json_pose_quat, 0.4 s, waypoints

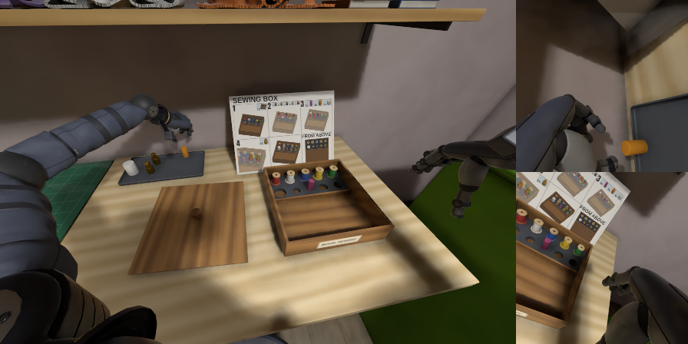R 494 -225 1036, 0 0 -100, 94 34 0, 96, tips 15 -12 123, 21 106 124, 4 106 125, -13 107 122, -28 104 102. L 633 541 917, 20 42 -89, -90 44 0, 21, tips 14 -22 124, 15 -72 125, 7 -43 74, -10 -40 66, -21 -39 60. Base. Head 20 42. Camera 129 29 1312, 70 25 -67, 34 -94 0
{"right": {"position": [0.494, -0.225, 1.036], "rotation": [0.000, 0.573, 0.819, -0.002], "gripper": 0.096, "thumb": [0.015, -0.012, 0.123], "index": [0.021, 0.106, 0.124], "middle": [0.004, 0.106, 0.125], "ring": [-0.013, 0.107, 0.122], "little": [-0.028, 0.104, 0.102]}, "left": {"position": [0.633, 0.541, 0.917], "rotation": [0.201, -0.515, 0.823, 0.129], "gripper": 0.021, "thumb": [0.014, -0.022, 0.124], "index": [0.015, -0.072, 0.125], "middle": [0.007, -0.043, 0.074], "ring": [-0.010, -0.040, 0.066], "little": [-0.021, -0.039, 0.060]}, "base": [0.000, 0.000, 0.000], "head": [0.348, 0.731]}

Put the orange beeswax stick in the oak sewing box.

{"right": {"position": [0.494, -0.225, 1.037]}, "left": {"position": [0.650, 0.566, 0.874], "rotation": [0.204, -0.515, 0.822, 0.130], "gripper": 0.020, "thumb": [0.015, -0.022, 0.124], "index": [0.015, -0.071, 0.125], "middle": [0.006, -0.043, 0.074], "little": [-0.022, -0.039, 0.059]}, "head": [0.347, 0.733]}
